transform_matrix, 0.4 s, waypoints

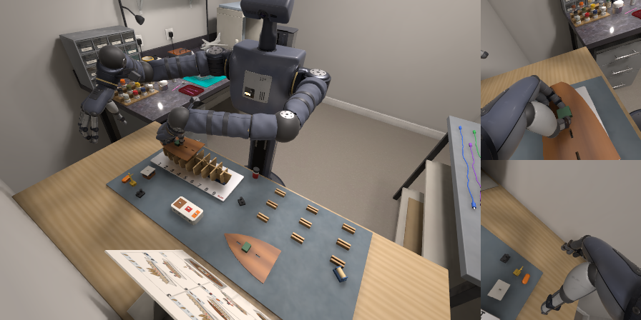R 618 -305 234, 0 0 -100, 100 0 0, 96, tips 15 -12 123, 21 106 124, 4 106 125, -13 107 122, -28 104 102. L 453 -177 131, -35 -1 -94, -2 100 0, 7, tips 16 -31 124, 15 -61 125, 7 -45 62, -10 -42 56, -22 -42 51. Base. Camera 963 327 671, -67 -30 -67, -45 89 6
right matrix: 0.000 1.000 0.000 0.618 1.000 0.000 0.001 -0.305 0.001 0.000 -1.000 0.234; gripper: 0.096; thumb: 0.015 -0.012 0.123; index: 0.021 0.106 0.124; middle: 0.004 0.106 0.125; ring: -0.013 0.107 0.122; little: -0.028 0.104 0.102
left matrix: -0.938 -0.019 -0.347 0.453 -0.018 1.000 -0.007 -0.177 0.348 0.000 -0.938 0.131; gripper: 0.007; thumb: 0.016 -0.031 0.124; index: 0.015 -0.061 0.125; middle: 0.007 -0.045 0.062; ring: -0.010 -0.042 0.056; little: -0.022 -0.042 0.051
base: 0.000 0.000 0.000

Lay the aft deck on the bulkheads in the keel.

right matrix: 0.000 1.000 0.000 0.618 1.000 0.000 0.000 -0.304 0.000 0.000 -1.000 0.234
left matrix: -0.939 0.025 -0.343 0.449 0.026 1.000 0.002 -0.185 0.343 -0.007 -0.939 0.128; gripper: 0.000; thumb: 0.016 -0.045 0.120; index: 0.018 -0.047 0.121; ring: -0.010 -0.042 0.057; little: -0.021 -0.042 0.051
